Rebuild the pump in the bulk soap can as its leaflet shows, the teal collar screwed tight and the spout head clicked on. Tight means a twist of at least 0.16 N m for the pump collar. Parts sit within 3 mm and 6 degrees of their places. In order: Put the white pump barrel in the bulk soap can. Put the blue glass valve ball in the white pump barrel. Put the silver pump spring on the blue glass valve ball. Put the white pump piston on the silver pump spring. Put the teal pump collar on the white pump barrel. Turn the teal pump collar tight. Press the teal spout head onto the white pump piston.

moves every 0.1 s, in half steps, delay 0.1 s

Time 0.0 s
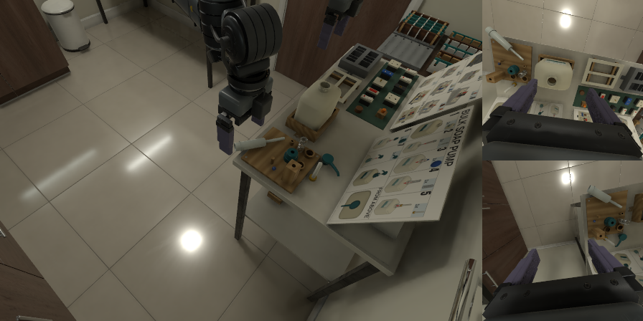C555 R508605339500600500563500578094e460556416 L575607439500600500563500578094e531559519

hold
B503501500
B511504500
B522508500
B533512500
B542515500
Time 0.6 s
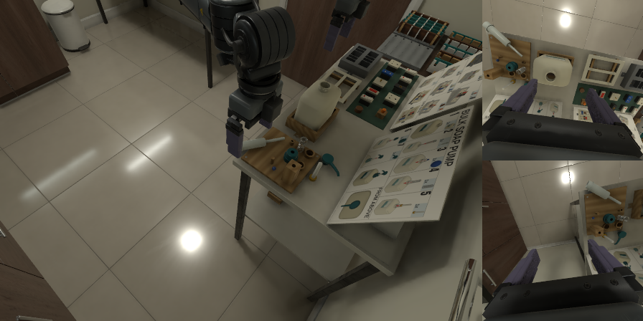C555 R514605337500600500563500578094e465556414 L581607437500600500563500578094e536559517

B550517500
B555519500
B558521500
B560521500
B559521501
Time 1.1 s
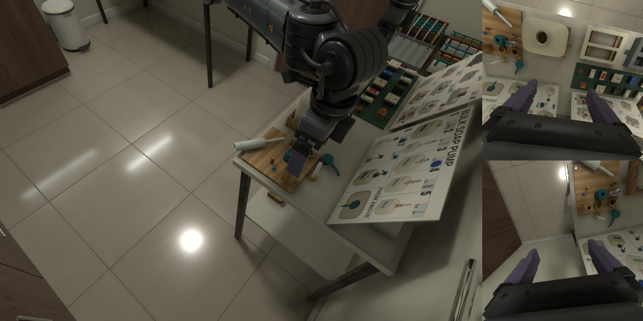C555 R544605326500600500563500578094e493556404 L611607427500600500563500578094e564559507

B556520501
B551518500
B545516500
B537513500
B527509500
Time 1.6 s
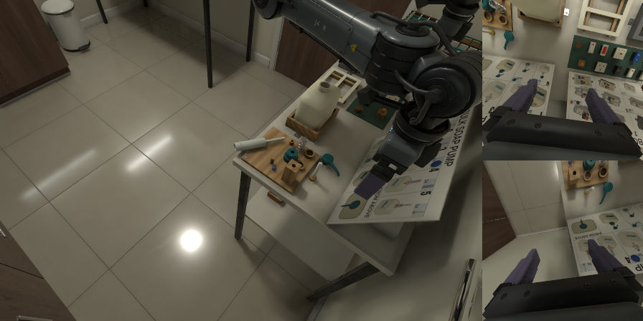C555 R573605316500600500563500578094e523556394 L640607416500600500563500578094e594559496

B516505500
hold
hold
hold
hold
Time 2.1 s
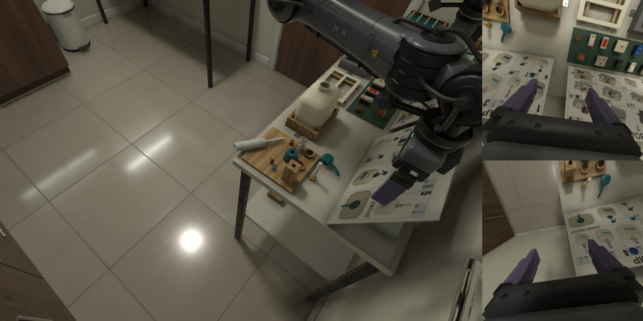C555 R578605314500600500563500578094e531556391 L645607415500600500563500578094e602559493

hold
hold
R497502500500500500465
R488506499503504500500
R477514497504512501500
R457526497507520501500
